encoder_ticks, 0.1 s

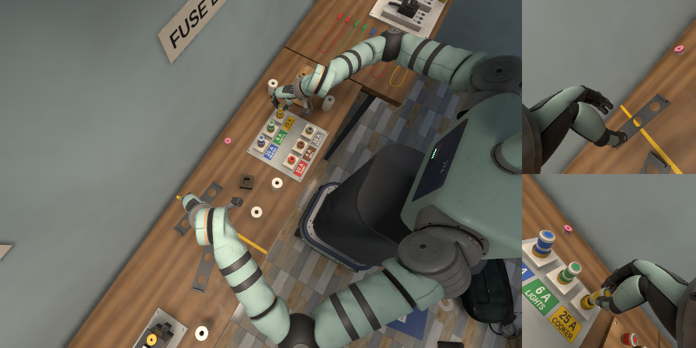R joints 65 37 -56 101 65 -98 94, 545 -65 92, 0 0 -100, 100 9 0, 14, tips 13 26 104, 18 52 105, 3 54 105. L joints 43 69 -25 95 85 -78 44, 569 374 149, 0 0 -100, -99 10 0, 45, tips 12 -11 104, 18 -69 105, 3 -68 105. Torso joints 249. Base. Camera 370 397 860, 14 -27 -95, -86 -51 2
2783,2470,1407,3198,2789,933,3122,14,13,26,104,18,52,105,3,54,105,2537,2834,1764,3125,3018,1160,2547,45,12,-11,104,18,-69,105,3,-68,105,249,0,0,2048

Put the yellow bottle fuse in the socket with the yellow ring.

2779,2472,1403,3207,2774,934,3122,0,15,42,99,17,43,102,4,47,103,2537,2834,1764,3125,3018,1160,2548,46,12,-10,104,18,-69,105,3,-69,105,249,0,0,2048
